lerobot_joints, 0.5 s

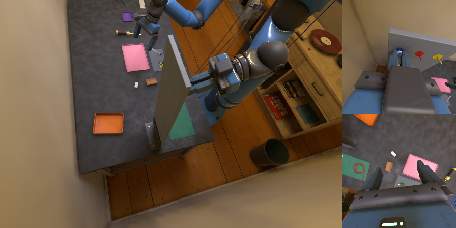R joints -23 25 105 2 -108 166, 571 -1 304, 33 17 -93, 61 -79 7, 94. L joints 49 34 141 40 -110 -3, 481 468 594, 91 12 -40, 14 -99 0, 13. Torso joints 745. Camera 625 706 978, -19 -38 -90, -98 14 15
{"right_j1.pos": -22.9, "right_j2.pos": 24.8, "right_j3.pos": 105.2, "right_j4.pos": 1.8, "right_j5.pos": -108.0, "right_j6.pos": 165.5, "right_grip.pos": 100, "left_j1.pos": 48.5, "left_j2.pos": 34.4, "left_j3.pos": 140.6, "left_j4.pos": 39.5, "left_j5.pos": -109.8, "left_j6.pos": -3.3, "left_grip.pos": 13, "t1.pos": 744.9}

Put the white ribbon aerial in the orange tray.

{"right_j1.pos": -22.9, "right_j2.pos": 24.8, "right_j3.pos": 105.2, "right_j4.pos": 1.8, "right_j5.pos": -108.0, "right_j6.pos": 165.5, "right_grip.pos": 100, "left_j1.pos": 50.0, "left_j2.pos": 35.0, "left_j3.pos": 142.0, "left_j4.pos": 41.5, "left_j5.pos": -111.4, "left_j6.pos": -2.0, "left_grip.pos": 5, "t1.pos": 744.9}
